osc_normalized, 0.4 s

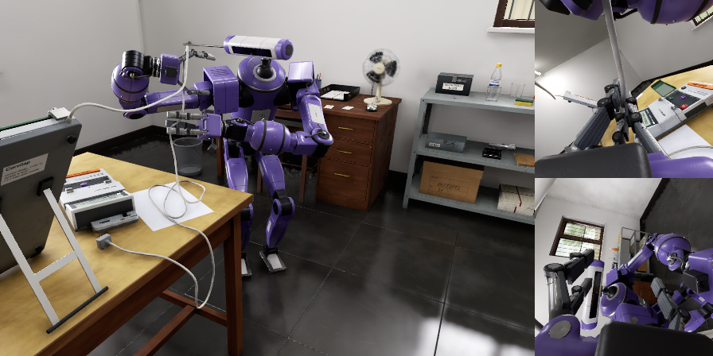R 441 -284 1166, 0 98 -18, 0 -18 -98, 108. L 513 -427 1022, 22 -95 23, -86 -30 -42, 0. Camera 1815 -474 1376, -88 26 -40, 28 96 1

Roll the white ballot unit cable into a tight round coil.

[0.000, 0.000, 0.000, 0.000, 0.000, 0.000, -0.69, -0.046, 0.121, -0.083, 0.001, 0.079, -0.019, 0.37]
